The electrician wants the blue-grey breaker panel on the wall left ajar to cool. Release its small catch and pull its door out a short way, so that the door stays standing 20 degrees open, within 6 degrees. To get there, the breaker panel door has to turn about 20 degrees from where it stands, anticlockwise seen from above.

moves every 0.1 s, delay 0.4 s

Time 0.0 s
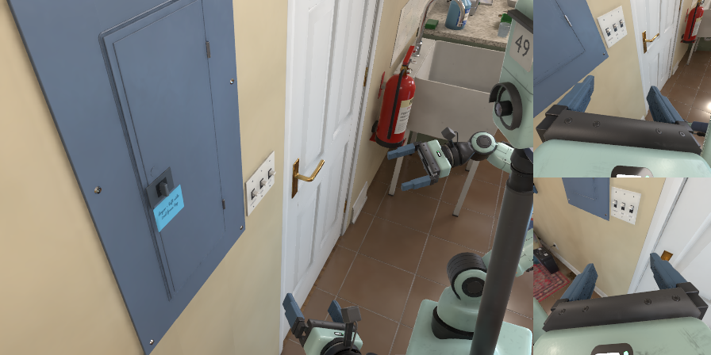C540 R587689476404526488480471594094e700694440 L521689374474529592590542512094e610678313

hold
L497495500502498500500
L491487501504495500500
L483475501508491500500
L475465502511488499500
L470457502514485499500
L466452502516483499460
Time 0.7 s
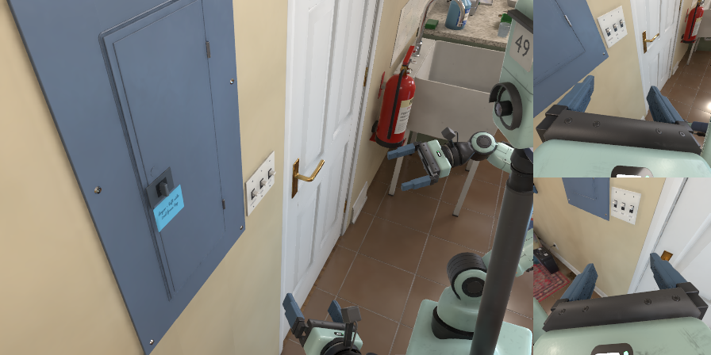C540 R587689476404526488480471594094e700694440 L521689374474528592590542512094e610678313

L465450502517482499460
L464448500517481499460
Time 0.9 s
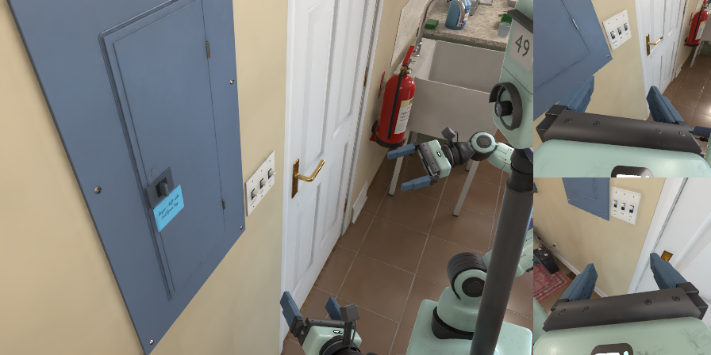C540 R587689476404526488480471594094e700694440 L518686374470525592589542517094e610678313

L464448500517481499479
L464448500517481500500
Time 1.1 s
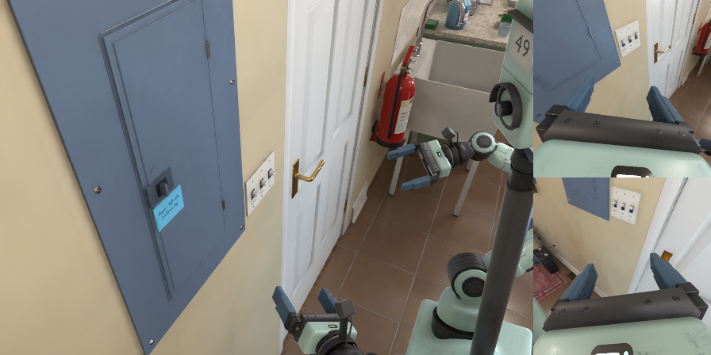C540 R587689476404526488480471594094e700694440 L514680374464519591588540527094e609677314

L465448500517481500500
L465449499517481500500
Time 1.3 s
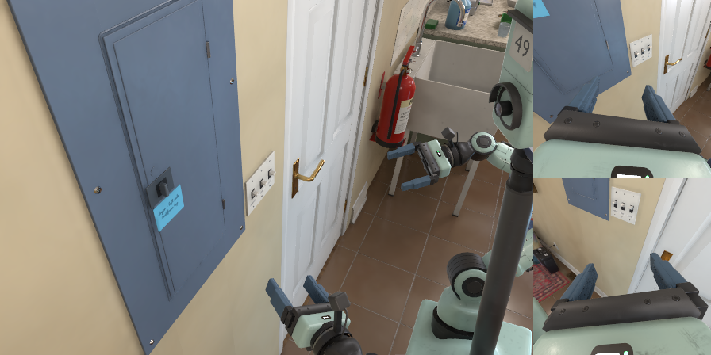C540 R587689476404526488480471594094e700694440 L508672375455511589585536539061e608676315

L465449499517481499500
L465449499517481499500
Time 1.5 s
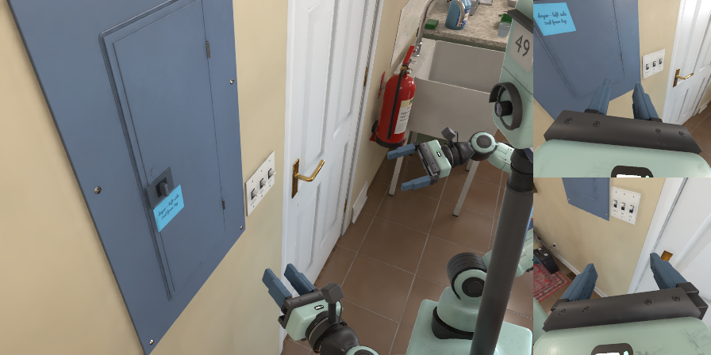C540 R587689476404526488480471594094e700694440 L504665375448505585582533548040e607675316

L466451499517482499500
L469454499516483500500
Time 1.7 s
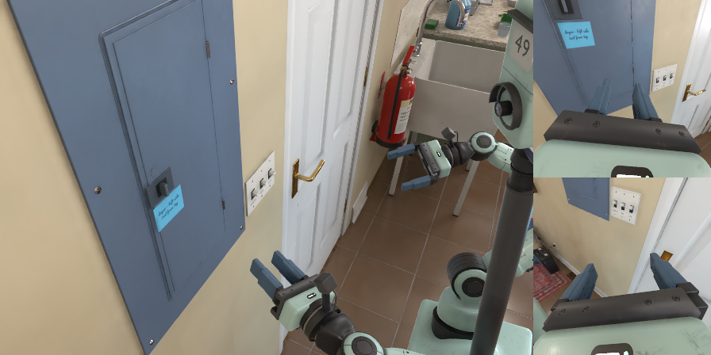C540 R587689476404526488480471594094e700694440 L497655375438496578575526561040e606674318

L474461498514485500500
L479469498511488500500
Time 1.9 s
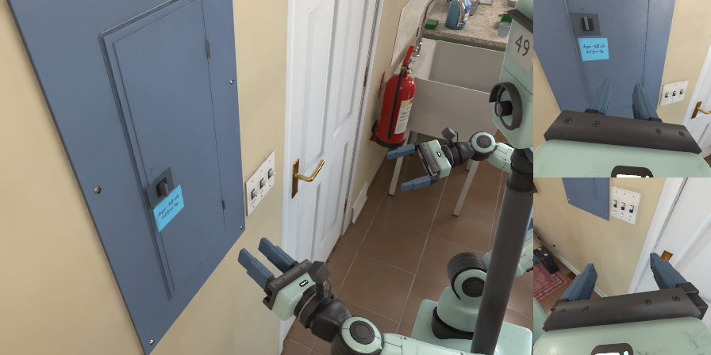C540 R587689476404526488480471594094e700694440 L491647375430490570568520571040e603673321

L486479498507492500500
hold
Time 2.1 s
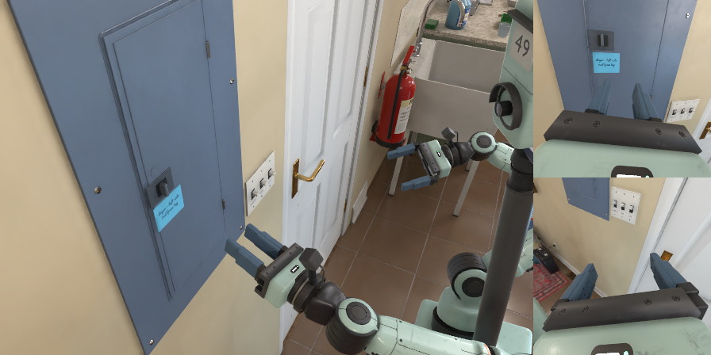C540 R587689476404526488480471594094e700694440 L485639375423484562560512579040e600671324

hold
hold
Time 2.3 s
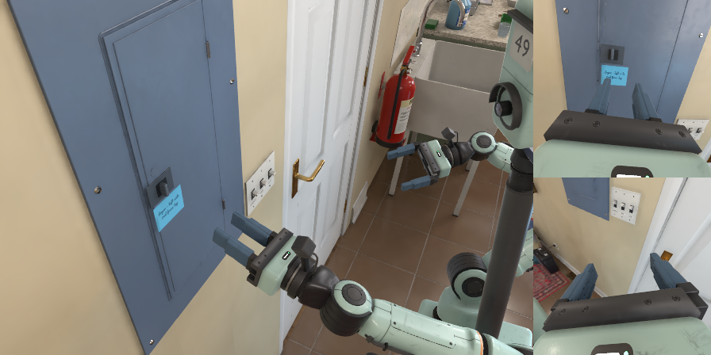C540 R587689476404526488480471594094e700694440 L481632374418480553553505584040e597670327

hold
L497498502
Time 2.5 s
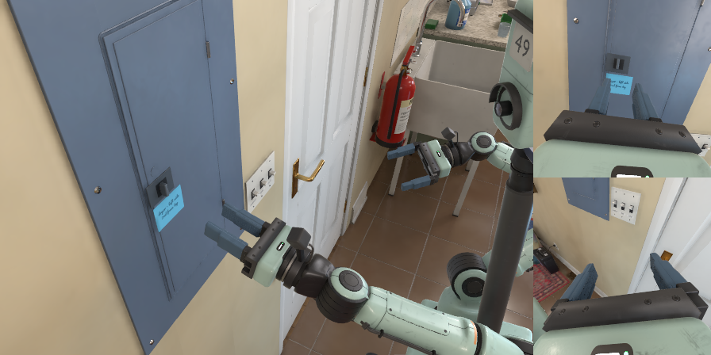C540 R587689476404526488480471594094e700694440 L478628374415477547549501587040e595669330

L483493507
L468488514500499500500
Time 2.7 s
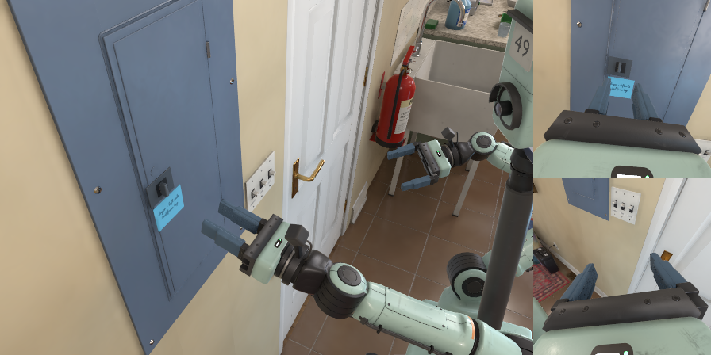C540 R587689476404526488480471594094e700694440 L477627374414477546547500588040e595669331

L458485517
L457485517
L463488514
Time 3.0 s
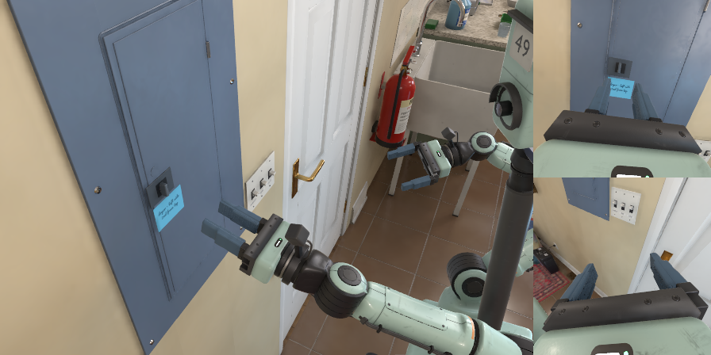C540 R587689476404526488480471594094e700694440 L477626374414477546547500588040e595669331

L471490511
L479493508
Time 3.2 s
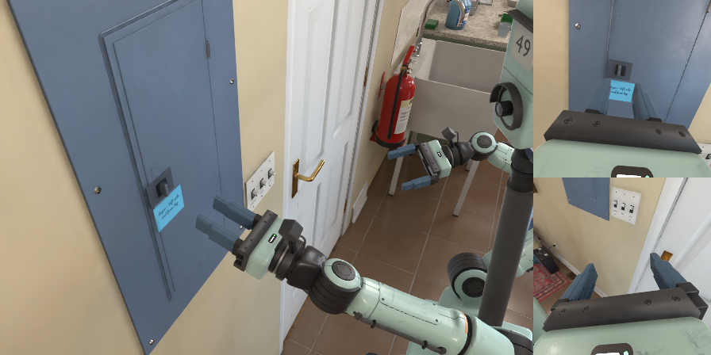C540 R587689476404526488480471594094e700694440 L473625376414477546547500588040e591668334

L485495506
L490496504
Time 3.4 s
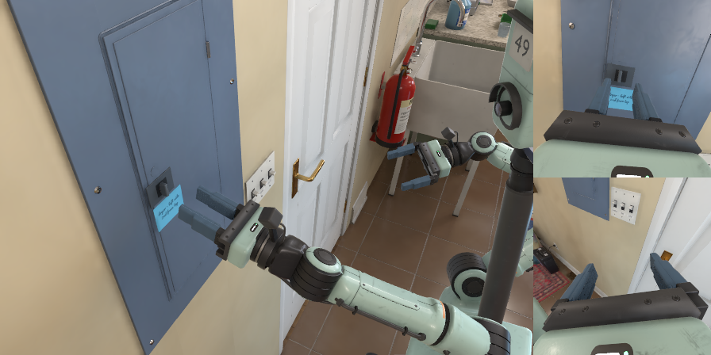C540 R587689476404526488480471594094e700694440 L466622379414477545547500589040e583668338

L494497502
hold
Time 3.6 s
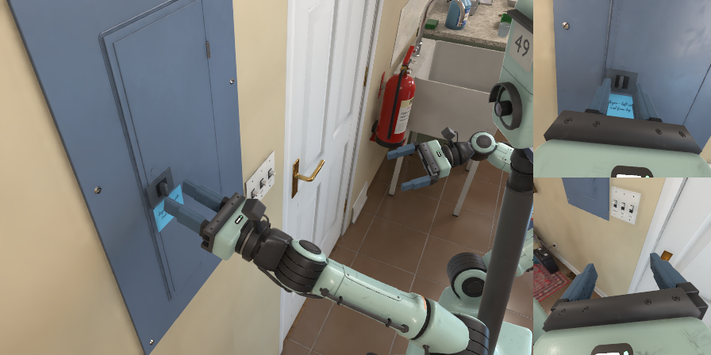C540 R587689476404526488480471594094e700694440 L461621381414477545547500589040e576669340

hold
hold
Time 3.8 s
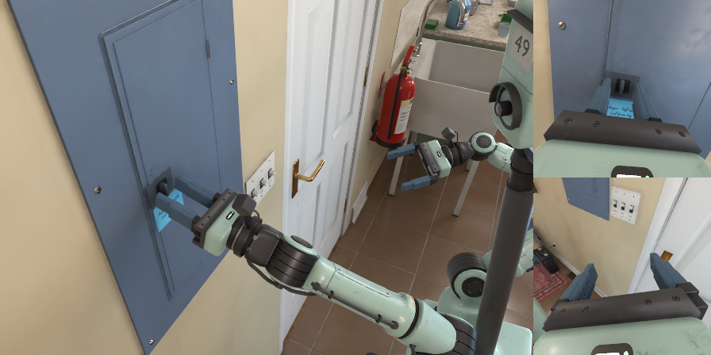C540 R587689476404526488480471594094e700694440 L458620382414477545546500589040e572671341

L500500500500500501460
hold
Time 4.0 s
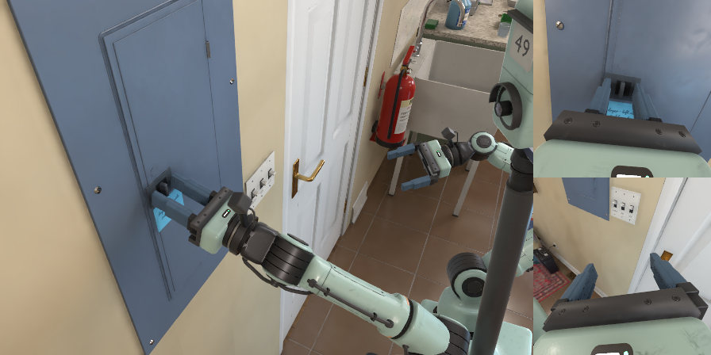C540 R587689476404526488480471594094e700694440 L457619383414477545546500589040e570671341

hold
hold
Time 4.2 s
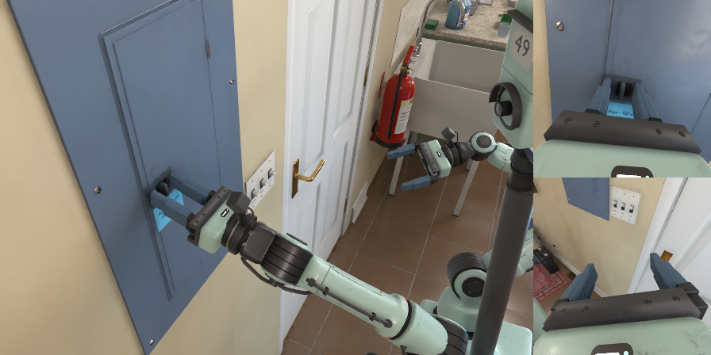C540 R587689476404526488480471594094e700694440 L456619383414477545546500589040e569672341

L499500500
hold
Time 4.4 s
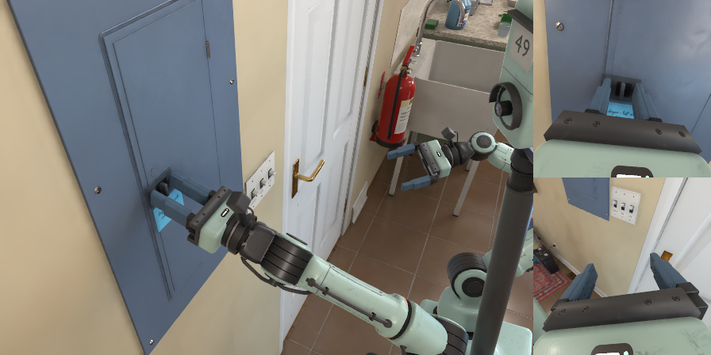C540 R587689476404526488480471594094e700694440 L456619383414476545546500589040e569672341

hold
hold
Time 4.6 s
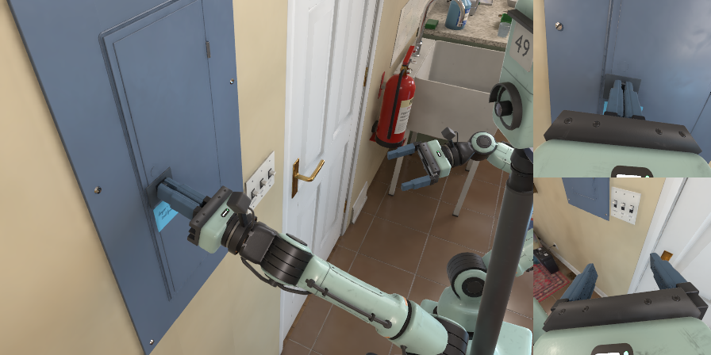C540 R587689476404526488480471594094e700694440 L456619383414476545547500589006e569672340

hold
L501500502
L502500505
L503500507
L503500507
L503500505500499500500
L503500502500498500500
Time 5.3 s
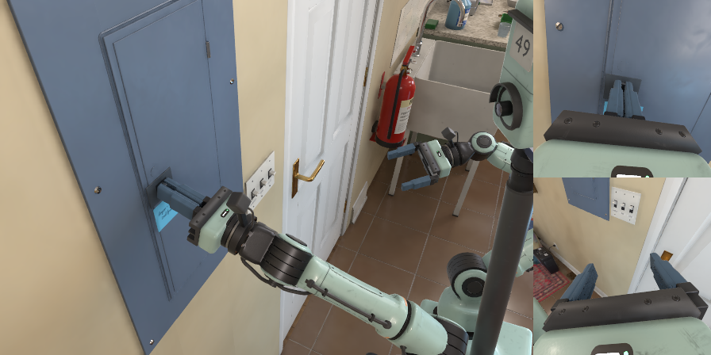C540 R587689476404526488480471594094e700694440 L456619383414476545547500588006e569672340

L506500499500495500500
L510500497500492500500
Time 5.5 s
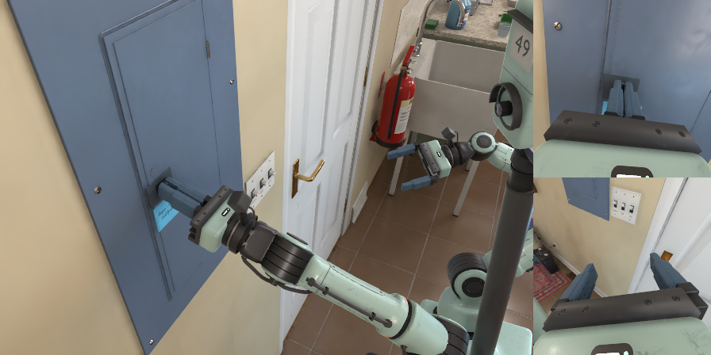C540 R587689476404526488480471594094e700694440 L457619384414476545547500588006e570671341

L517499494500488500500
L523500492500484500500
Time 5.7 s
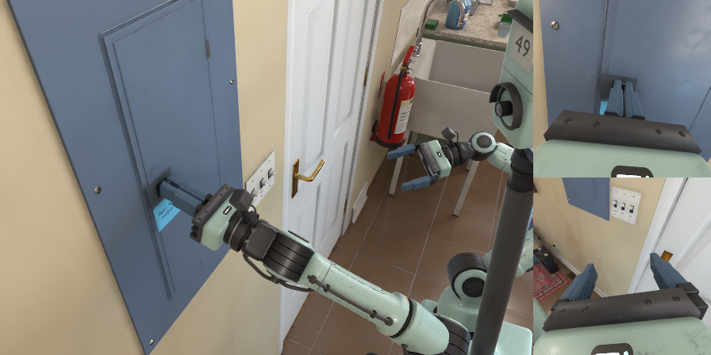C540 R587689476404526488480471594094e700694440 L457619384414476545546500589006e570671341

L526500491500482500500
L526500492500482500500
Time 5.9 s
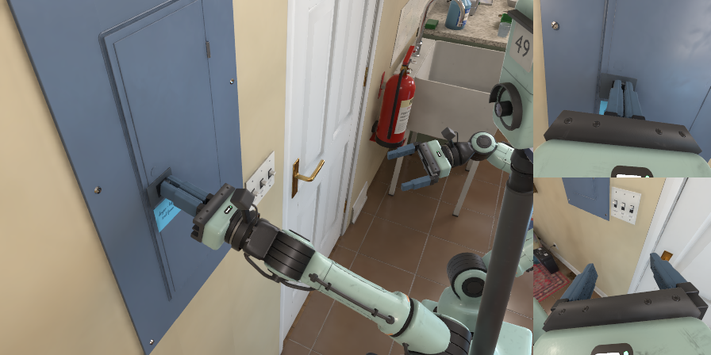C540 R587689476404526488480471594094e700694440 L458619384413476544545500589006e571671341

L522500493500484500500
L518500494500487500500
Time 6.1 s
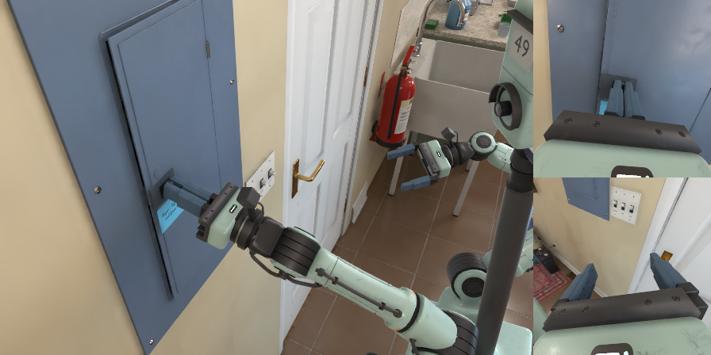C540 R587689476404526488480471594094e700694440 L459619383411476539540500592006e575669342

L512500496500491500500
L508500497500494500500e511501524
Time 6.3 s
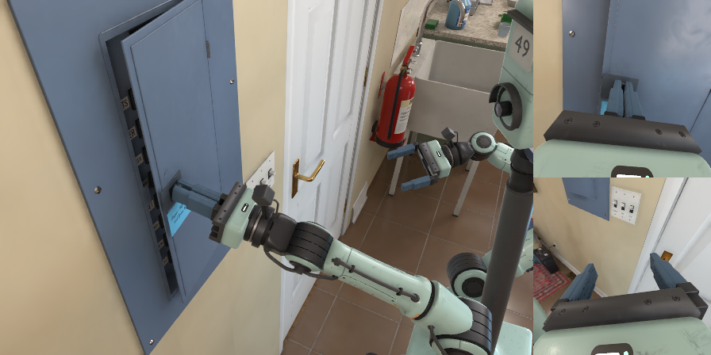C540 R587689476404526488480471594094e700694440 L462619382409476532533500594006e583667348

hold
hold
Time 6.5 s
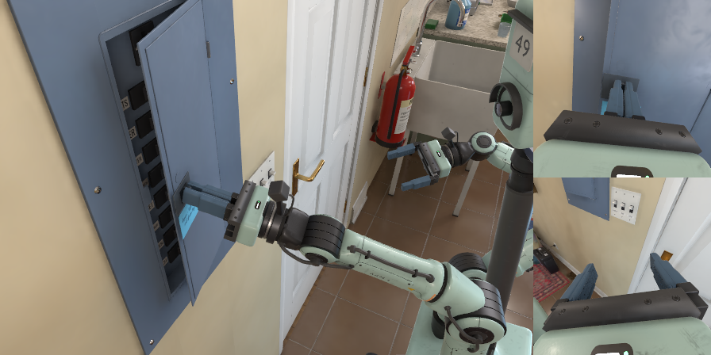C540 R587689476404526488480471594094e700694440 L467619380405476521522500598006e589666355

hold
hold
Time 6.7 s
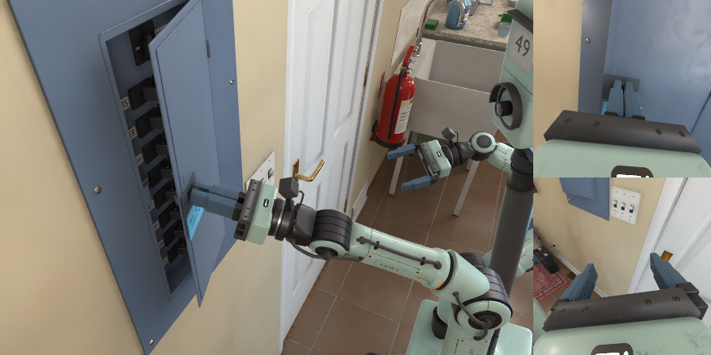C540 R587689476404526488480471594094e700694440 L469619379404476516517500599006e593666361

hold
hold
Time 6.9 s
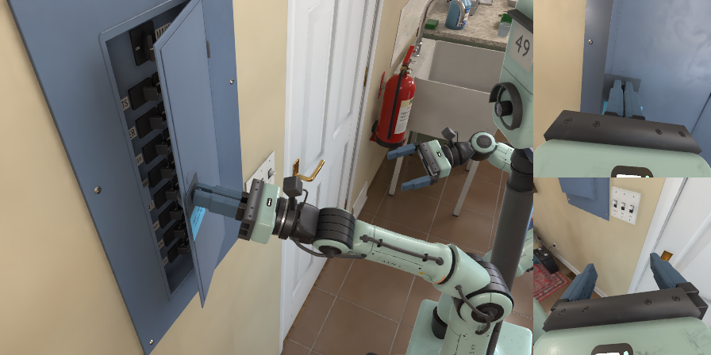C540 R587689476404526488480471594094e700694440 L471619379404476513514500599006e594666363

L500500500500500499518
hold
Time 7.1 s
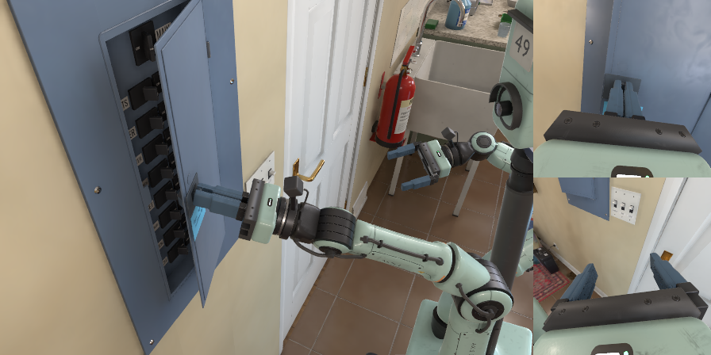C540 R587689476404526488480471594094e700694440 L471619379404476513513500599006e594666364

hold
hold
L503501500500500500540
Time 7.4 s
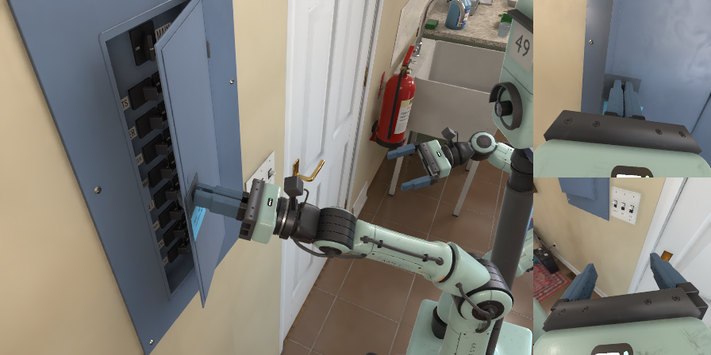C540 R587689476404526488480471594094e700694440 L471619379404476513513500599006e594666364

L508502499500500500540
L519505498500500500539
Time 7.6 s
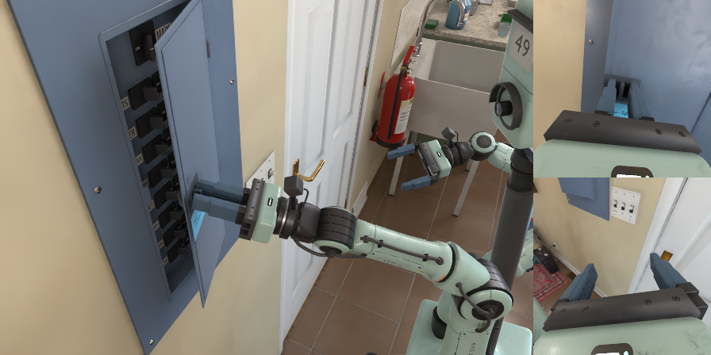C540 R587689476404526488480471594094e700694440 L471619379404476513514500599024e594666364

L531507495
L543510494
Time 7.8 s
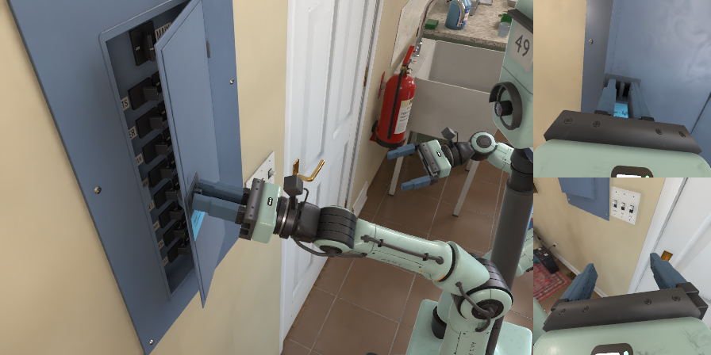C540 R587689476404526488480471594094e700694440 L471619379404476513513500599024e594666364

L550512493
L549512493
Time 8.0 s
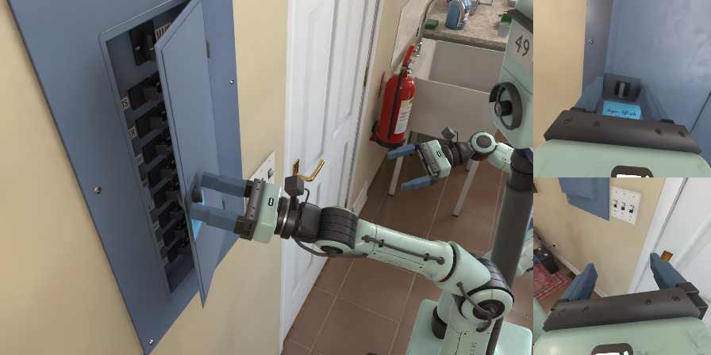C540 R587689476404526488480471594094e700694440 L471619379404476513513500599064e595666364

L541511493
L529508495
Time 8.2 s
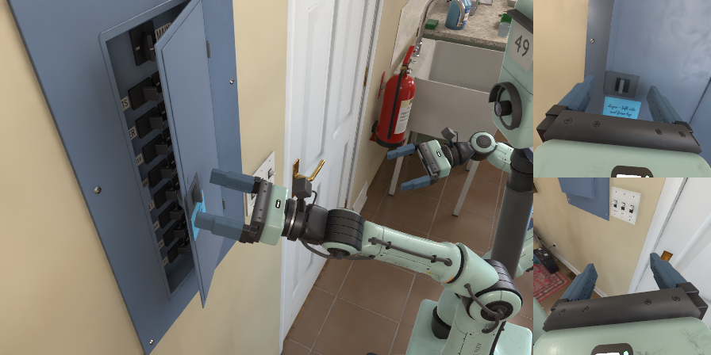C540 R587689476404526487480471594094e700694440 L475620378404476513513500599093e600666363

hold
hold
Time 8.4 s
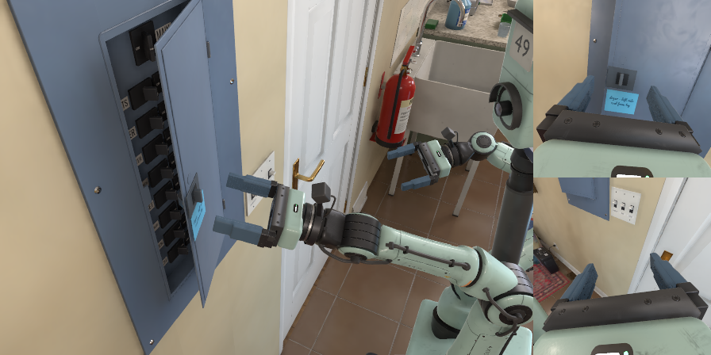C540 R587689476404526487480471594094e700694440 L483622377404476513514500599093e608666361

hold
hold
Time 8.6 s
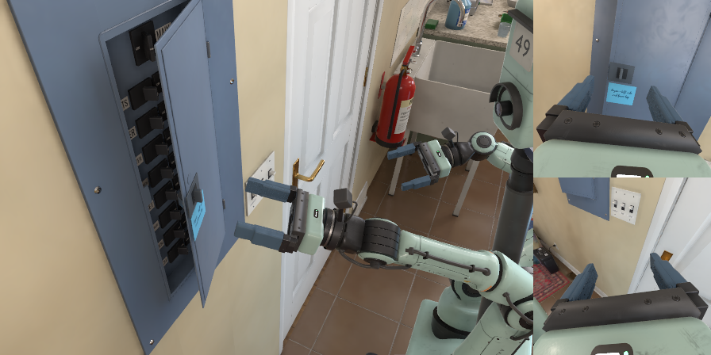C540 R587689476404526487480471594094e700694440 L491624376404476513514500599093e616667360

hold
hold
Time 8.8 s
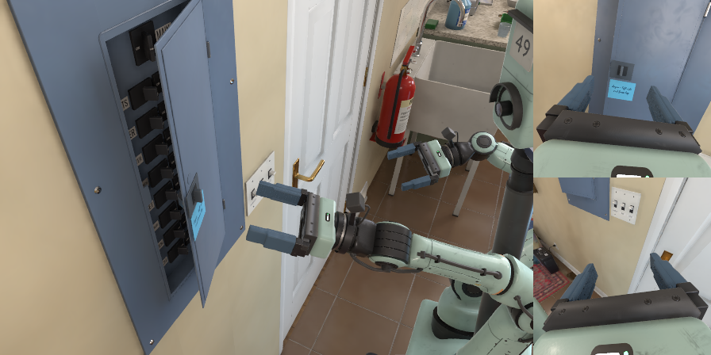C540 R587689476404526487480471594094e700694440 L494625376404476513514500599093e619668360

hold
L500500500
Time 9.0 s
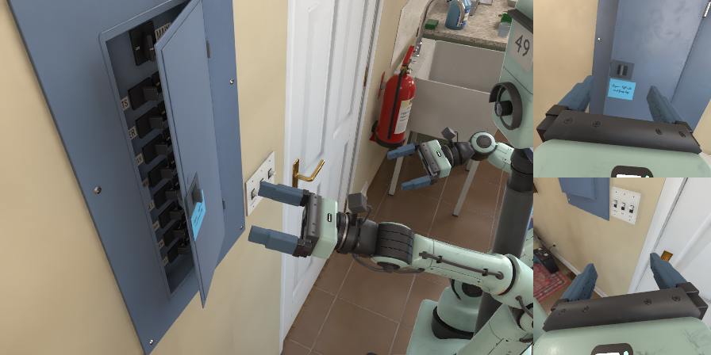C540 R587689476404526488480471594094e700694440 L495625376404476513513499599093e620668360

hold
hold
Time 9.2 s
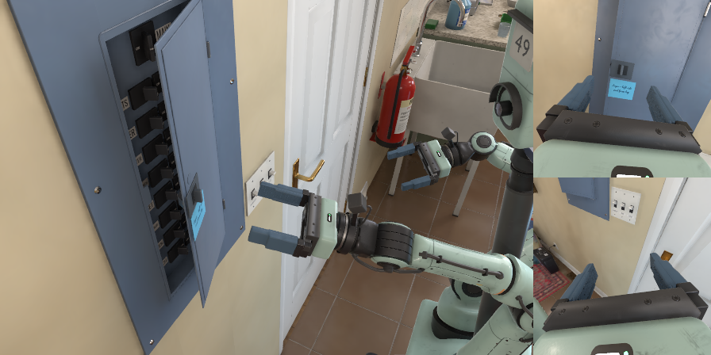C540 R587689476404526488480471594094e700694440 L495625376404476513513499599093e620668360

hold
hold
